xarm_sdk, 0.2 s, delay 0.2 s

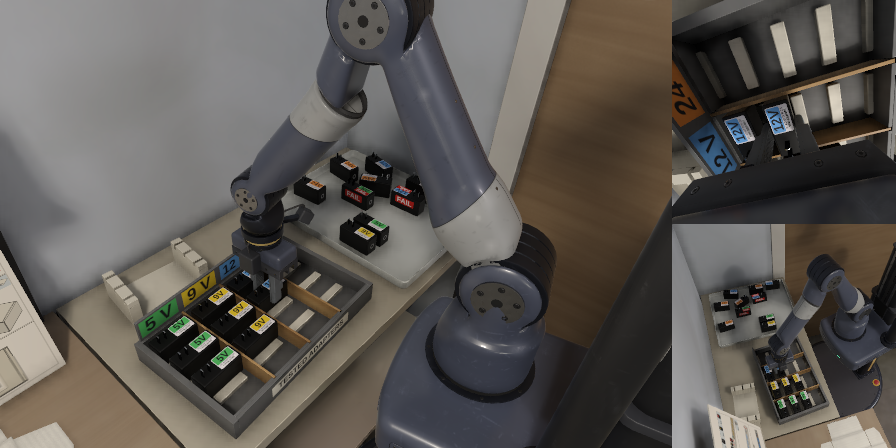R 442 11 44, 0 0 -100, -99 16 0, 31. Base. Camera 52 535 705, 35 -71 -62, -89 -46 3
arm.set_servo_cartesian([441.7, 11.4, 44.4, 179.8, 0.2, -99.3])
arm.set_gripper_position(240)
base.move(0.0, 0.0, 0.0)

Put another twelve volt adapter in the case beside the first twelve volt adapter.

arm.set_servo_cartesian([441.4, 11.8, 44.0, 179.8, 0.1, -99.3])
arm.set_gripper_position(317)
base.move(-0.1, 0.1, 0.0)
